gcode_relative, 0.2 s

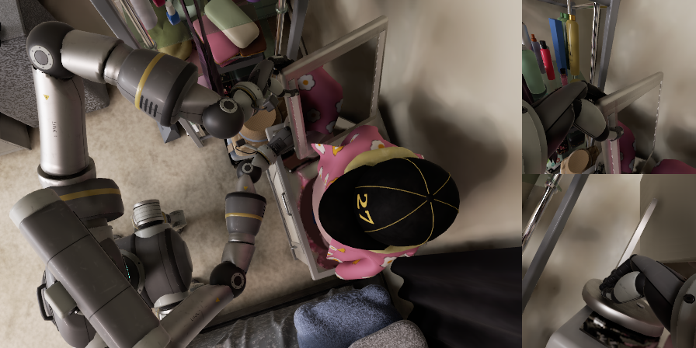R 738 286 33, 60 50 -63, 69 8 72, 0, tips 12 36 104, 19 41 105, 3 41 105, -11 44 102, -23 41 92. L 707 282 424, 76 -15 -64, -18 -98 1, 39, tips 13 -13 104, 18 -65 105, 3 -66 105, -10 -66 102, -23 -67 92. Camera 552 8 1209, 4 14 -99, 96 -29 0

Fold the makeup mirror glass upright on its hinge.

T1 G91 G1 X0.0 Y0.2 Z-0.9
T2 G91 G1 X0.0 Y0.0 Z0.0 A0.0 B0.0 C0.0 S31.7
T2 M100 (thumb) 0.1 -1.0 0.1
T2 M100 (index) 0.0 2.3 0.0
T2 M100 (middle) 0.0 2.4 0.0
T2 M100 (ring) 0.0 2.3 0.0
T2 M100 (little) 0.1 3.1 0.0
